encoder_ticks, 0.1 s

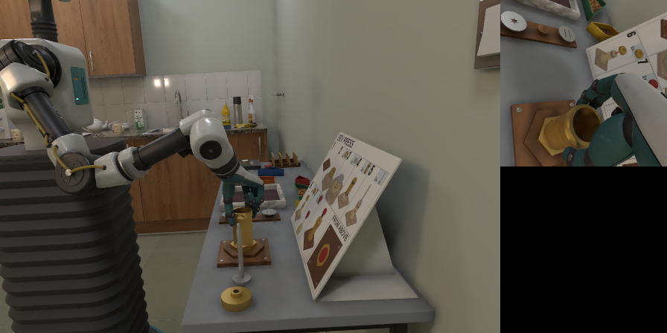R joints 31 20 84 47 -90 -48, 546 -286 101, 0 -2 -100, 62 78 -1, 52, tips 15 13 124, 24 80 125, 7 81 126, -10 40 66, -21 39 60. Torso joints 391. Base. Camera 573 -1049 383, 0 98 -21, 100 -1 -5
2397,2274,3002,2581,1022,1501,52,15,13,124,24,80,125,7,81,126,-10,40,66,-21,39,60,391,0,0,2048

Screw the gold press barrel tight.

2525,2263,2803,2644,881,1189,53,15,13,125,24,80,125,7,81,125,-10,40,66,-21,39,60,391,0,0,2048
